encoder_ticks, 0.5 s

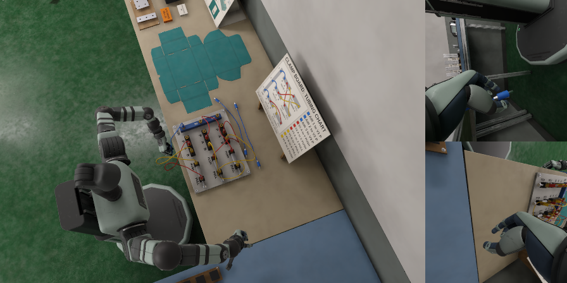R joints 156 16 -18 115 -13 -19 -141, 496 -343 940, 63 -38 -67, -18 78 -60, 13, tips 13 22 105, 13 58 106, 5 36 62, -8 34 56. L joints 157 119 -5 100 57 -22 138, 287 277 643, 51 -32 -80, 45 89 -7, 13, tips 13 -21 104, 13 -57 106, 6 -37 62, -8 -34 55. Torso joints 659. Base. Camera 385 -374 2408, 8 33 -94, 94 -33 -4
3819,2232,1839,3352,1902,1835,442,13,13,22,105,13,58,106,5,36,62,-8,34,56,3835,3404,1989,3181,2702,1799,3618,13,13,-21,104,13,-57,106,6,-37,62,-8,-34,55,659,0,0,2048

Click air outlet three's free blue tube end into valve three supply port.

3819,2232,1839,3352,1902,1835,442,13,13,22,104,12,58,106,5,36,62,-8,34,56,3836,3405,1986,3177,2701,1798,3613,2,13,-28,104,14,-47,106,5,-37,62,-8,-34,55,659,0,0,2048
